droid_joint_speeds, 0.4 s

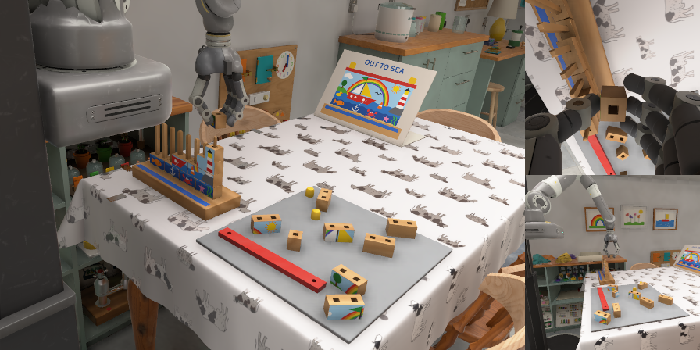R joints -38 40 -15 113 10 32 21, 515 204 223, 4 -1 -100, 94 -33 4, 27, tips 0 -26 176, 30 22 178, 0 25 179, -30 22 178. Torso joints 937. Base. Camera -275 -646 612, 68 59 -43, 68 -73 8

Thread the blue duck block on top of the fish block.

[-0.48, -0.01, 0.07, -0.18, -0.24, 0.18, 0.09, 0.92, 0.000, 0.000, 0.000, 0.000, 0.000, 0.000, 0.000, 0.004, 0.000, 0.000, 0.000, 0.000, 0.000, 0.000, 0.000, 0.000]
